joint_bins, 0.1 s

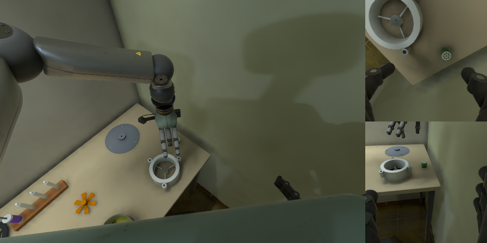R joints -65 -4 52 129 -72 33 86, 181 -278 227, 80 55 -23, 58 -81 10, 126, tips 0 -75 145, 23 74 147, 0 74 147, -23 74 147. L joints 98 10 -112 96 -68 8 0, 473 11 198, -5 0 -100, 100 8 -5, 89, tips 0 57 146, 23 -103 129, 0 -49 147, -23 -103 129. Torso joints 898. Base. Camera 124 -9 777, 57 -6 -82, -11 -99 0

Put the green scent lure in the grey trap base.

128 128 128 128 128 128 128 255 128 128 128 128 128 128 128 128 128 128 128 128 124 127 129 123 128 124 142 146 128 126 128 128 128 128 128 130 128 128 128 128 128 128 128 128
